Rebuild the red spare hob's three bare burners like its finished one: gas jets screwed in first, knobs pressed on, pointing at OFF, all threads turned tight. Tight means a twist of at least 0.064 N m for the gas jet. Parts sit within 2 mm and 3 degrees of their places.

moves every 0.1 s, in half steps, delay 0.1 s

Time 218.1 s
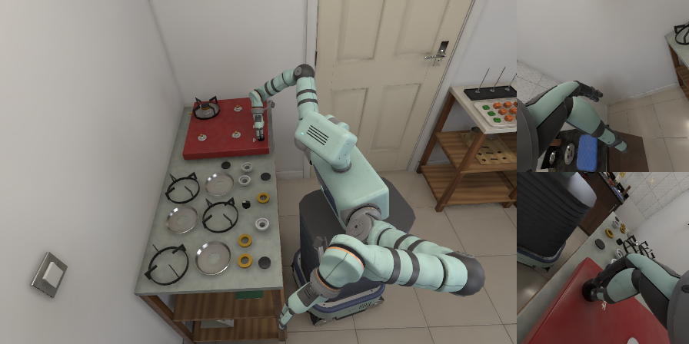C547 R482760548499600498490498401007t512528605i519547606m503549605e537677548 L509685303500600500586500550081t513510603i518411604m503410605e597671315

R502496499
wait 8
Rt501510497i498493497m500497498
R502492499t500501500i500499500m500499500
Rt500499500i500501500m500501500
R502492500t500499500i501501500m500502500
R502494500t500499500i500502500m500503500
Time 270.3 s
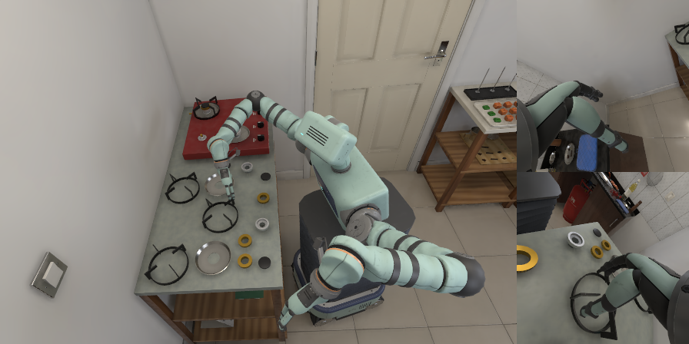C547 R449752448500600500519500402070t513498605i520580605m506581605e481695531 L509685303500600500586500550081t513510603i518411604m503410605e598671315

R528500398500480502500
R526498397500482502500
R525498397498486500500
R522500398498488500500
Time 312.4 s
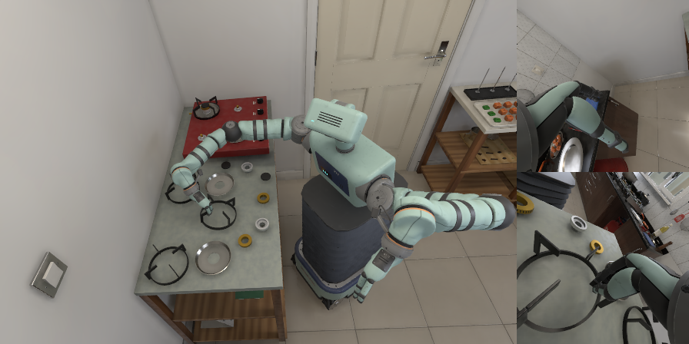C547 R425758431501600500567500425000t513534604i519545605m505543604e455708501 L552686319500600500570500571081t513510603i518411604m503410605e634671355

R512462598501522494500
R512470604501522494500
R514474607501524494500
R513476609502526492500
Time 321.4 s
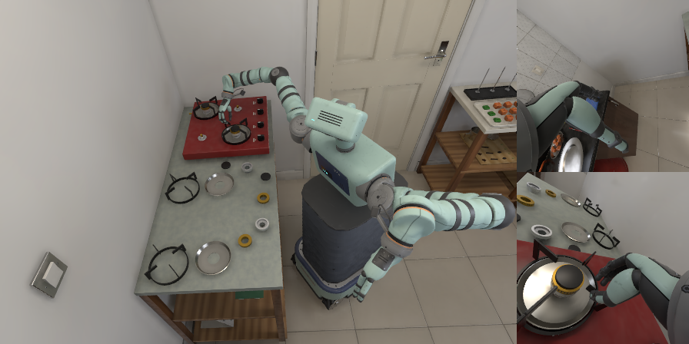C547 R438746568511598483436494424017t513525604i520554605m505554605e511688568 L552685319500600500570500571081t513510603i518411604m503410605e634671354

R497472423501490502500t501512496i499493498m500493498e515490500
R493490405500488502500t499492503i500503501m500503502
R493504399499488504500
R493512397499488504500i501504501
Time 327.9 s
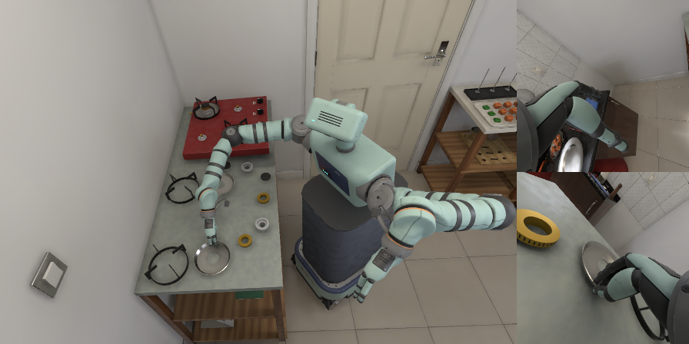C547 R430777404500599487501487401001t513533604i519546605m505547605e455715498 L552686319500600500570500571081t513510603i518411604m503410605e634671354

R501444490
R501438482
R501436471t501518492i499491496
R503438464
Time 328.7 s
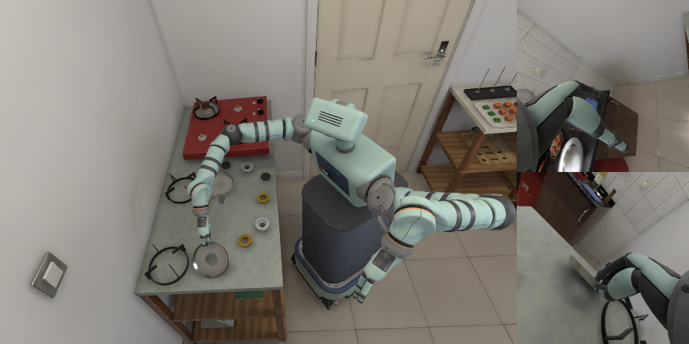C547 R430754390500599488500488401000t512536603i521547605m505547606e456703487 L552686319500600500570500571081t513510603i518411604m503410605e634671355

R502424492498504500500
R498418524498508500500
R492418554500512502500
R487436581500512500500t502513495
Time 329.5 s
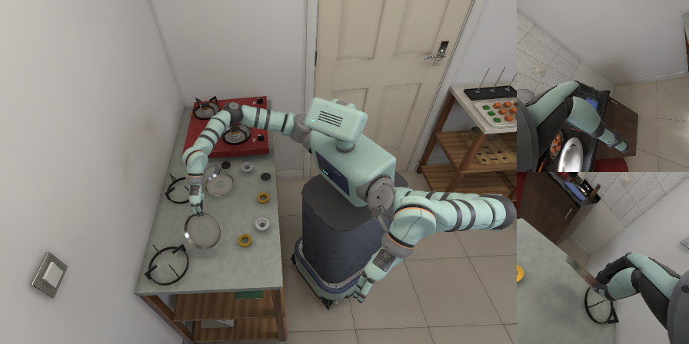C547 R426730412498599488486487402000t512537603i519547605m506547606e458689504 L552685319500600500570500571081t513510603i518411604m503410605e634671355

R482494609500514498500
R482494609500516500500m498488492
R482494609500518500500
R482494609502520499500
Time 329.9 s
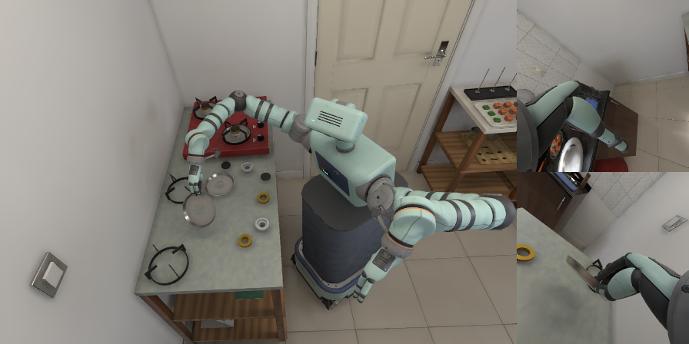C547 R421729436496599487474487404000t512536603i519547605m504547605e463688525 L552685319500600500570500571081t513510603i518411604m503410605e634671355

R483494607502520499500
R483494607500520500500i499489495m502489494
R481494607500520500500
R483492607500520498500
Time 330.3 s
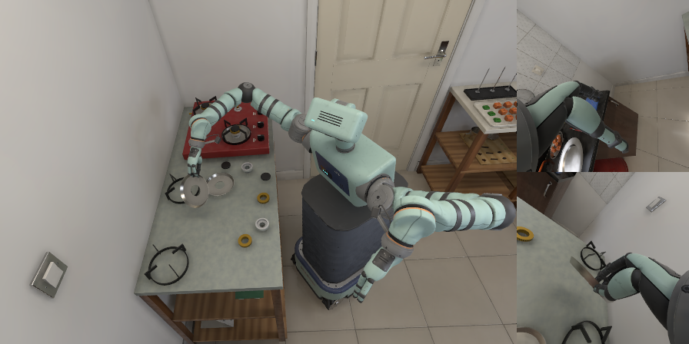C547 R416728460495599488460487409000t512536603i520547605m504547605e472689541 L552685319500600500570500571081t513510603i518411604m503410605e634671354

R483492605500520500500
R483492605502522500500
R483492607502522500500
R483492605500520500500
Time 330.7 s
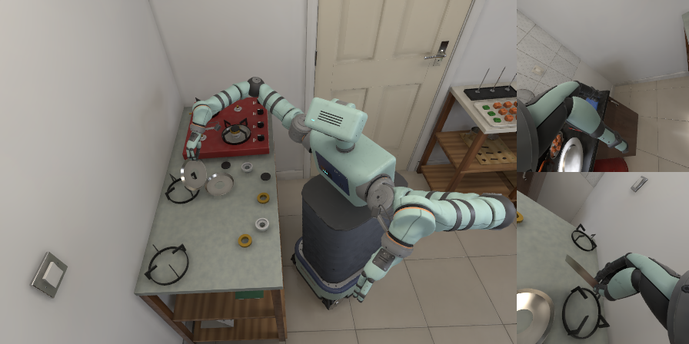C547 R412727483493599489445487417000t512536603i521546605m506547605e482690552 L552685319500600500570500571081t513510603i518411604m503410605e634671354

R483494605500520500500
R481492605500522500500
R481492605502522500500
R483492605502520500500e521508516
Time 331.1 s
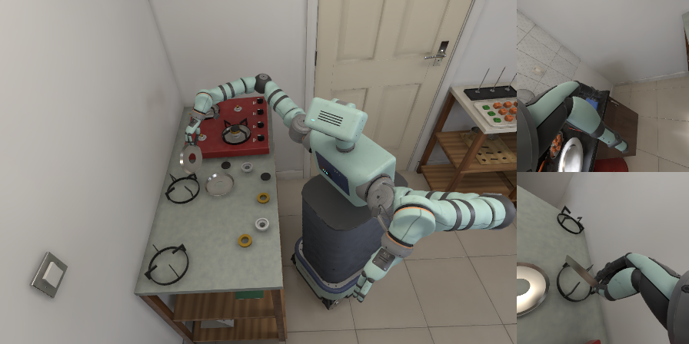C547 R407726507492599490433487427000t512536603i521546605m506547605e491690559 L552685319500600500570500571081t513510603i518411604m503410605e634671354

R483492605500518500500
R483490605500518500500
R483492605502518500500
R483492605502518500500
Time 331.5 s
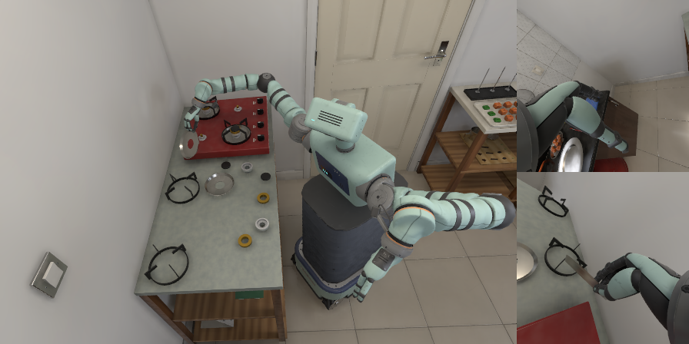C547 R403725531491599492423487437000t512536603i521546605m506547605e495691562 L552685319500600500570500571081t513510603i518411604m503410605e634671354

R484496603500518500500
R483506597500516500500t503513495m499487493
R488520588502514500500
R504542557502510500500
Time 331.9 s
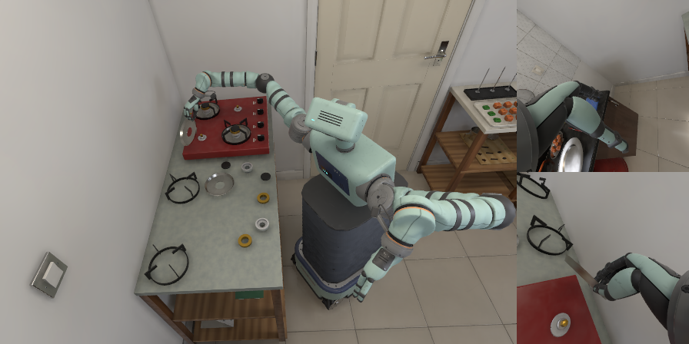C547 R399727553490599492416488448000t513536603i521546605m508547605e493691561 L552685319500600500570500571081t513510603i518411604m503410605e634671354

R520556528
R536554520e532508519
R544544522e538512522
R546540522
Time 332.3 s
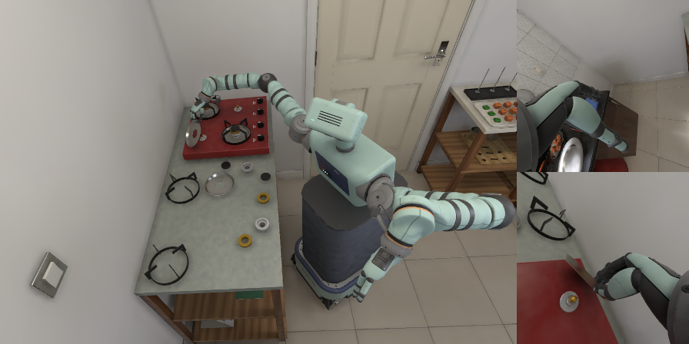C547 R403739561490599494414488450000t513535604i521546605m508546605e497693563 L551685319500600500570500571081t513510603i518411604m503410605e634671354

R544542522
R538546520t502515494i497492497m496489493
R531550516
R524550512t503516493
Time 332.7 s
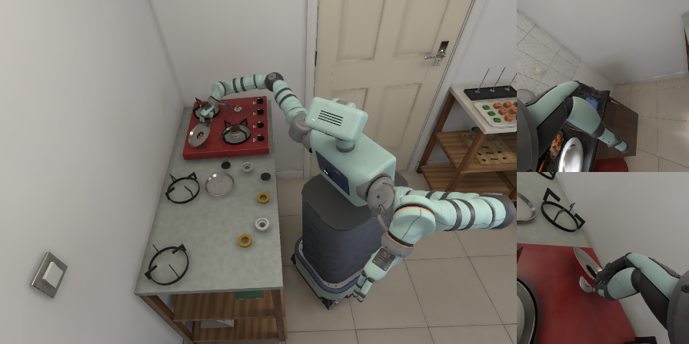C547 R412750566490599493414488450000t512534604i520545604m504545604e504695567 L552685319500600500570500571081t513510603i518411604m503410605e634671354

R520548509t504518492m502492495
R514538508m503494497
R507524504
R504510501t500519491i499492496
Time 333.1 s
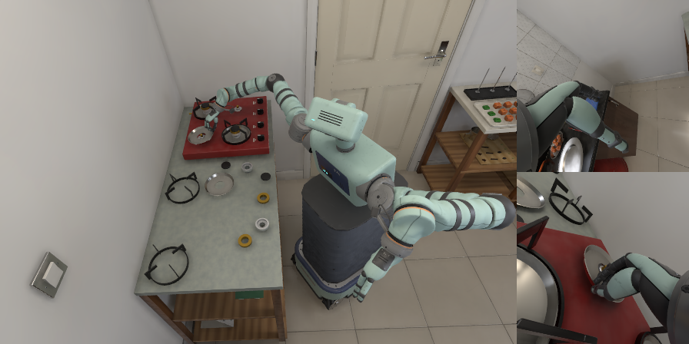C547 R415760568490599493414488450000t515532605i519545605m504543603e506697568 L552685319500600500570500571081t513510603i518411604m503410605e634671354

hold
hold
hold
Rt498520491i499493497m500495498
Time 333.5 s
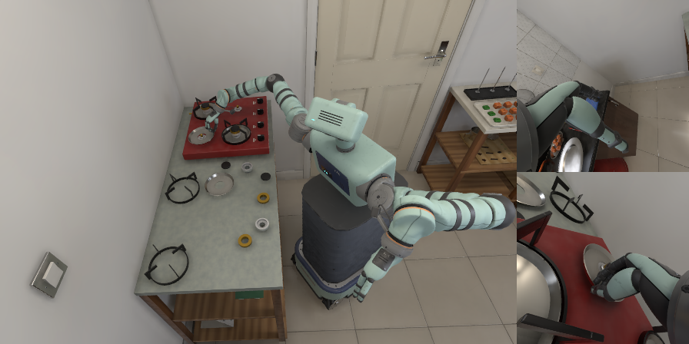C547 R415761568489599493414488450000t515532604i519545604m505543603e505697568 L552685319500600500570500571081t513510603i518411604m503410605e634671354

R502496499
R503496497
hold
hold
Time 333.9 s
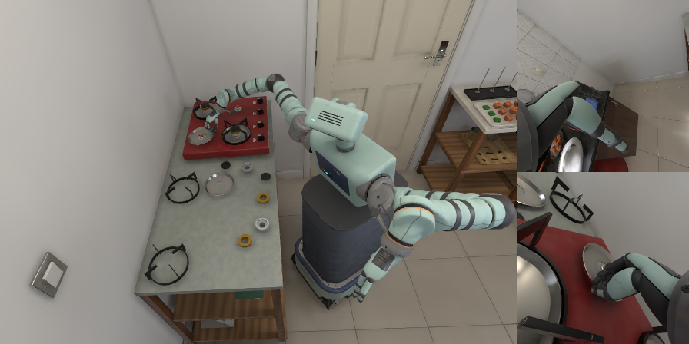C547 R415761567489599493414488450000t515532604i520545604m506543603e506697568 L552685319500600500570500571081t513510603i518411604m503410605e634671354

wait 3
Rt497520491m499496498
hold
hold
R503500497500502500500e501508502
R504504493500504500500
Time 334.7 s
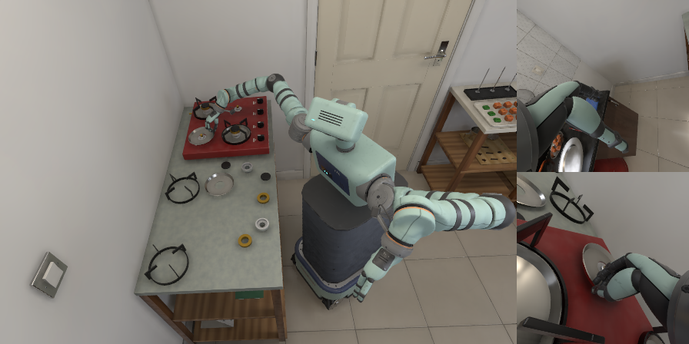C547 R415761567489599493414488450000t514532604i520545604m505544603e506697568 L552685319500600500570500571081t513510603i518411604m503410605e634671354

R503506495
R502508499
hold
Rt497521491i499494498m500496499
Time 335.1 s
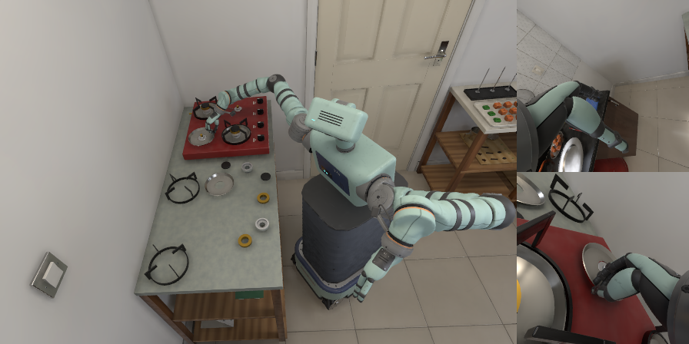C547 R416763566489599494413487452001t514531604i520545604m505544603e507698569 L552685319500600500570500571081t513510603i518411604m503410605e634671354

R502498500
hold
hold
Rt498516493i499495498m500497499
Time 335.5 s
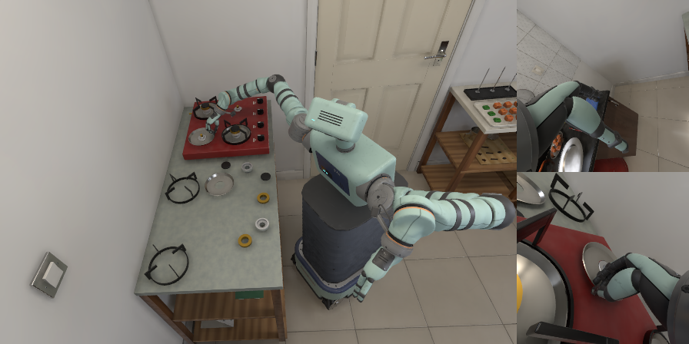C547 R416763567489599493413487452001t513531605i520545604m505544603e507698569 L552685319500600500570500571081t513510603i518411604m503410605e634671354

Rt499506498i499498499m500499499
Rt500499500i500501500m500501500
Rt500499500
Rt500498500i500503500m500503500
Rt500498500i500503500m500503500
Rt500494500i500507501m500506501
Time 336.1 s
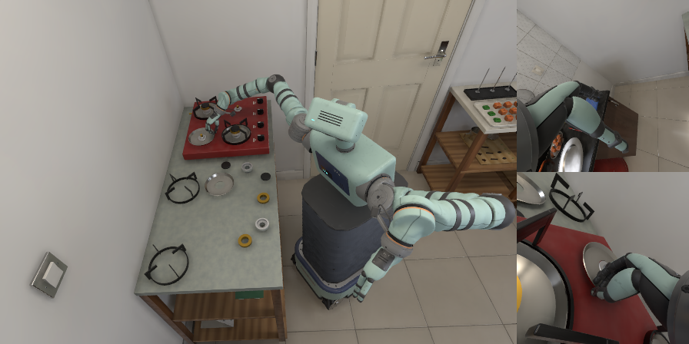C547 R416763566489599493413488452005t513529605i520547604m505545603e506698569 L552685319500600500570500571081t513510603i518411604m503410605e634671354

Rm500506502
Rt500497500m500506502
Rt500498500i500502500m500504501
hold
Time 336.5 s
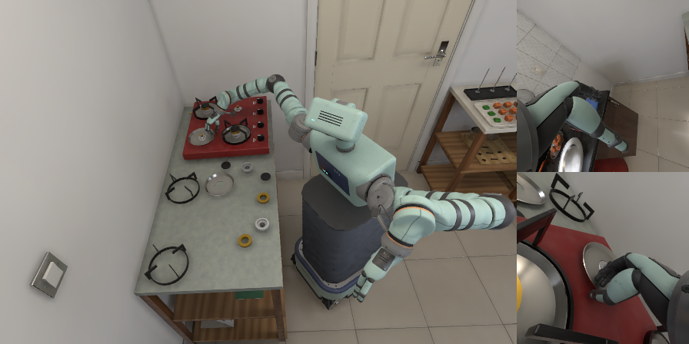C547 R416763566489599494413488452016t513524605i520553605m505552605e506698569 L552685319500600500570500571081t513510603i518411604m503410605e634671354

Ri500501500
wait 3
R502488499t499500499
R502476500
R502464500t500501500
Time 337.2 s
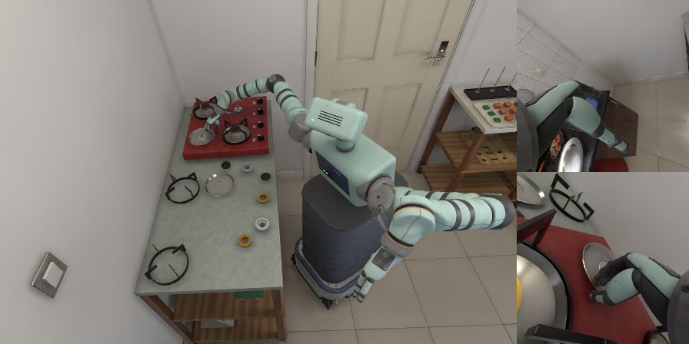C547 R416762566490599494413488452018t513523604i520554605m505554605e506698569 L552685319500600500570500571081t513510603i518411604m503410605e634671354

R502458500
R504458499
R504464499
R502478500
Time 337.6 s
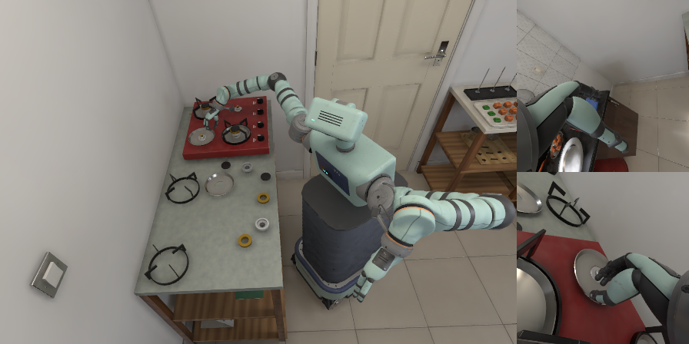C547 R416755566490599494413488452017t513524604i520554605m505554605e508696569 L552685319500600500570500571081t513510603i518411604m503410605e634671354

R500490500
hold
hold
B500500501
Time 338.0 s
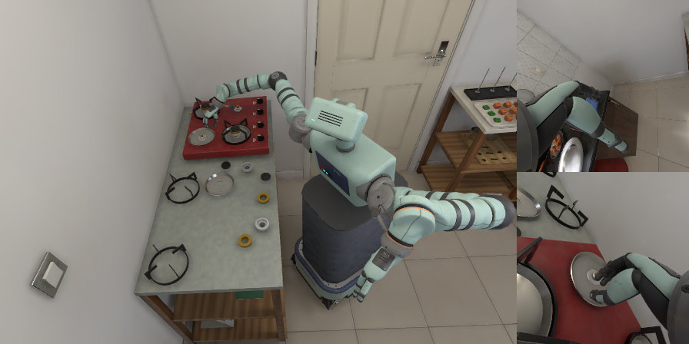C547 R416752566490599494413488452017t513524604i520554605m505554605e509695569 L552685319500600500570500571081t513510603i518411604m503410605e634671354

B498496510
B494491527
B490485544
B488481555
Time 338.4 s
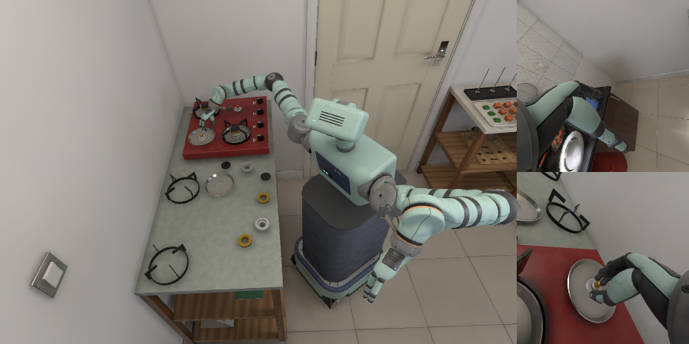C547 R410752559490599493416488447017t513524604i520554605m505554605e505695568 L560686320500600500566500575081t513510603i518411604m503410605e638671359

B488480559
B489482555
B491485544
B494490528
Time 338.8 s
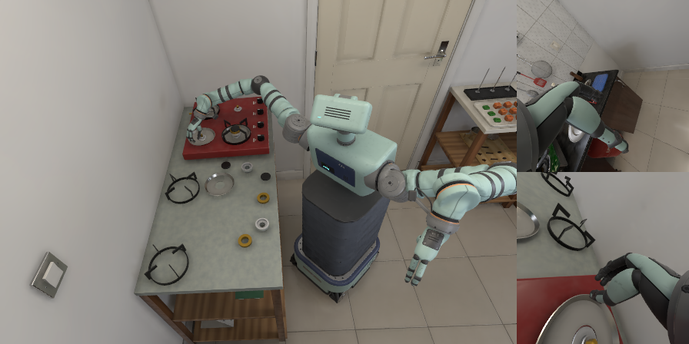C547 R396752539491599491426488433017t513524604i520554605m505554605e487695563 L584685330500600499552501585081t513510603i518411604m503410605e655671379

hold
hold
hold
hold
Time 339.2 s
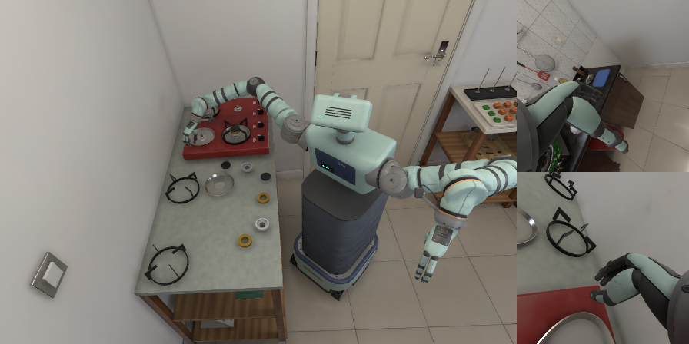C547 R393752535492599491429488431017t513524604i520554605m505554605e482695561 L588686331500600500549500587081t513510603i518411604m503410605e659671386

hold
R511486490500496500500t500499500i500501500m500501500
R521476474500490500500t500493500i500507500m500507500
R536480456502486499500t500487500i500512500m500512500
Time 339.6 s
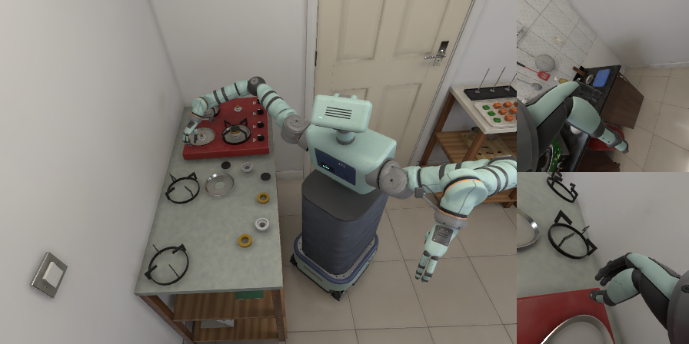C547 R395751533492599491430488429019t513524604i520555605m505555605e483694561 L588685331500600499549500587081t513510603i518411604m503410605e659671386

R549490438502484499500t500484500i500516500m500516500
R556498426500480498500t500482500i500517500m500517500
R560504418500476498500t500484500i500515500m500515500e513502507
R558508412500476498500
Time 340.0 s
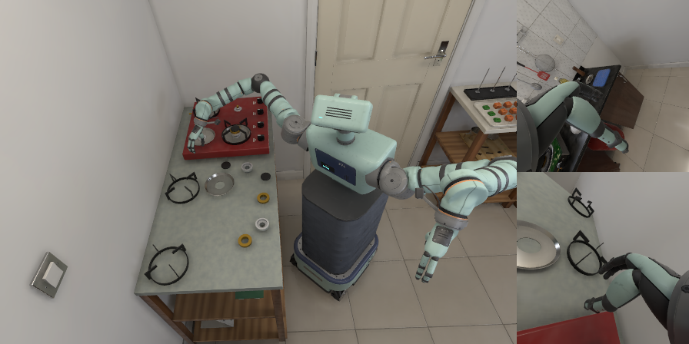C547 R405749519494599492440490420056t512505605i520574605m505574606e487692563 L588685331500600500549500587081t513510603i518411604m503410605e659671386

R553510406500474498500
R546510402500470498500
R538508400500468498500
R532508399502466499500
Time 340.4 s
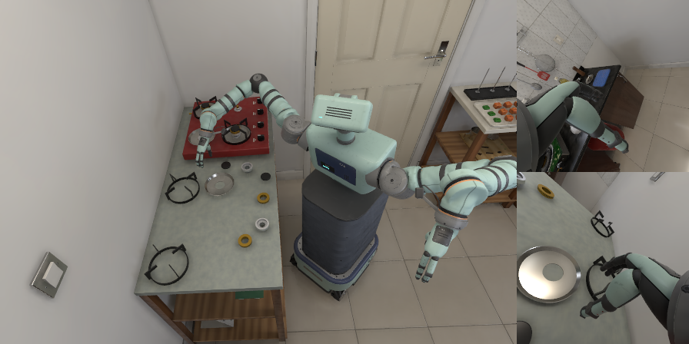C547 R416752498496600492458491410071t512497605i520581605m505581605e486691562 L588685331500600500549500587081t513510603i518411604m503410605e659671386

R531508396502466499500
R534508399500466498500
R540506403500464500500
R545506404502464500500
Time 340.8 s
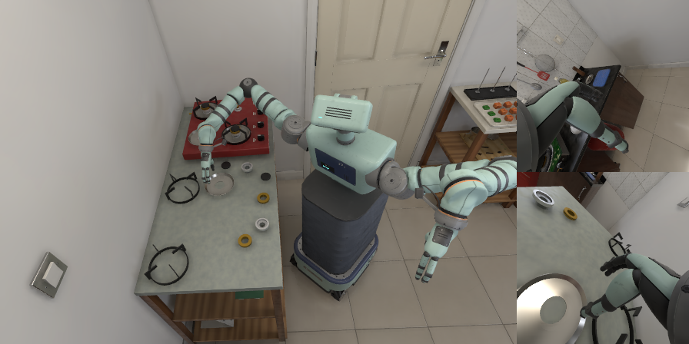C547 R424755475499600494483494402071t512497605i520581605m505581605e474691554 L588685331500600500549500587081t513510603i518411604m503410605e659671386

R549506405502464500500
R553506408500464500500
R558506410500464500500
R567506416502464500500e457502435
